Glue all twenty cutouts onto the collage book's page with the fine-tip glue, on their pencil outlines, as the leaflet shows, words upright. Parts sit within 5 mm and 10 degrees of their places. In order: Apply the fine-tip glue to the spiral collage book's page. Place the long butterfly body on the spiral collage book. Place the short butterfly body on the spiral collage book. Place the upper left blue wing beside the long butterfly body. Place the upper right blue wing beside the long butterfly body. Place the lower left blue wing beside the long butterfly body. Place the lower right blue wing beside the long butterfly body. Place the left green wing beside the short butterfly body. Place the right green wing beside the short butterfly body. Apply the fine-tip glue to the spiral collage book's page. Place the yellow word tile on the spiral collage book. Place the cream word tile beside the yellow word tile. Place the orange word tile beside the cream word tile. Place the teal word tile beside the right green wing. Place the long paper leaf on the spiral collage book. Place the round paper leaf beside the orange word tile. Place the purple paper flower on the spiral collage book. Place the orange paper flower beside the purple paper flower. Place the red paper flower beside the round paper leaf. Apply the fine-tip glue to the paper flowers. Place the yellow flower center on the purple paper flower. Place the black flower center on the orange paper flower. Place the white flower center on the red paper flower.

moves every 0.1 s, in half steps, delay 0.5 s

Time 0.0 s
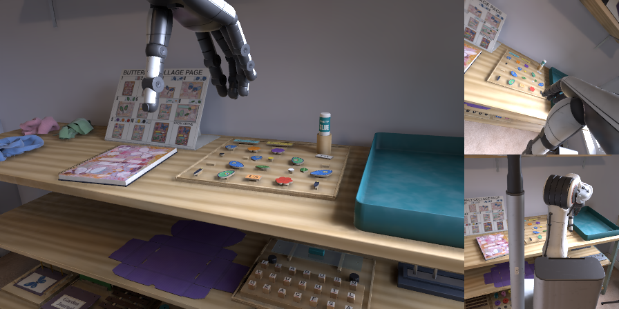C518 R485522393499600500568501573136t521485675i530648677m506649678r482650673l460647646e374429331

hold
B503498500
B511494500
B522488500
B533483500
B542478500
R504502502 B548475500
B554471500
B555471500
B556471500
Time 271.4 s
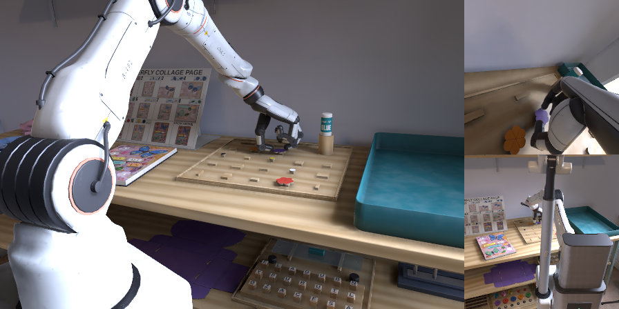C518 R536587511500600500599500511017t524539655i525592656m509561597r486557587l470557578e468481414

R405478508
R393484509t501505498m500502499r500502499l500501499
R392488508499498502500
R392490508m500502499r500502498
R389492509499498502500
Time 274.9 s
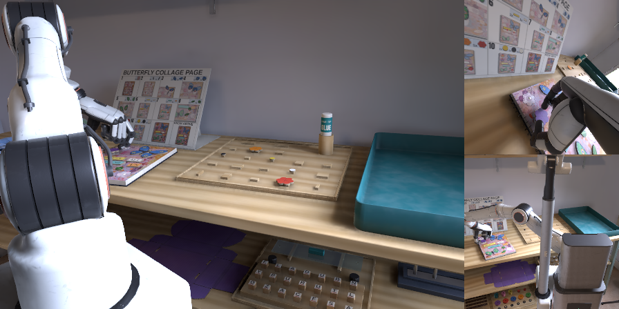C518 R401585523500600500598500519018t524539655i525592657m509564589r486561579l469560572e412493421

R501498498
hold
hold
hold
hold
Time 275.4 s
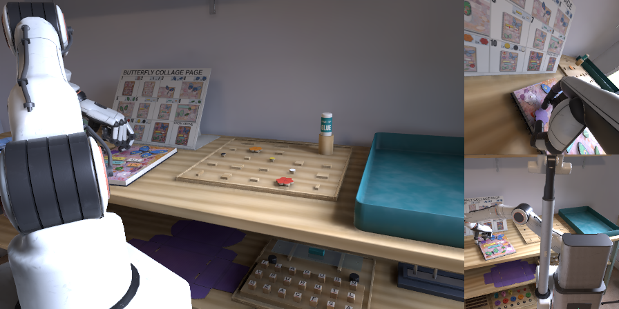C518 R401587523500600500598500520018t524539655i525592656m509564589r486561579l469560572e412493421

hold
Rt500502499i500498499
Rt501500500i500499500
Rt500499500i500501500
Rt500498500i500502500
Rt499497500i500503500
Rt500499500i500503500m500498506r500498505l501498505
Rm500497510l500498504
Rt500501500m500497511r500497510l501497508
Rm500500509l500499505
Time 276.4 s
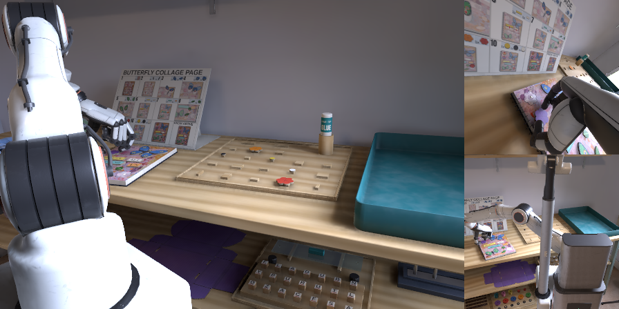C518 R401587523500600500598500520019t525538655i525592657m509564589r486561579l469560572e412493421

Ri499500500m500501506r500500505l500500505
Rm500501504r500500503l501500502
Rr500500503l501500502
Rl501500502
R504488497m500500501r500499502l500500502
R511472497l500499502
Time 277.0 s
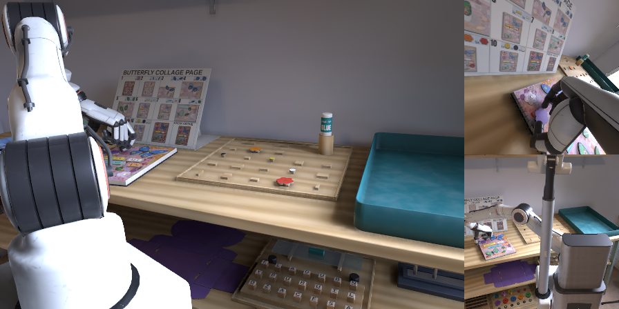C518 R401587523500600500598500520020t524537655i525595657m509561601r486558589l469556580e412493421

R534462496t499498500i499503500
R568464496l501499501
R594472494500502500500i500503500
R606478493t500499500i500501500
R608482492500502500500
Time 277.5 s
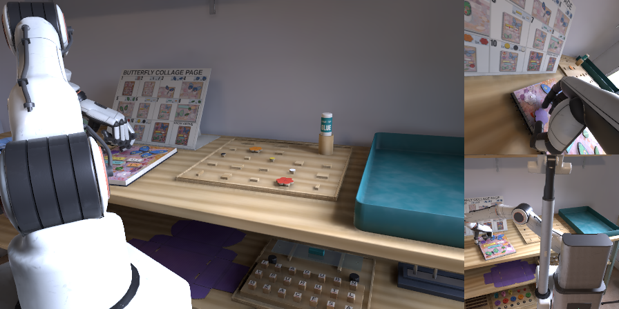C518 R401586523500600500598500520021t524537655i524595657m509562605r486558593l469557583e412493421

R611486491500504500500
R613488492
R608490492
R608492492499504497500
R607494491
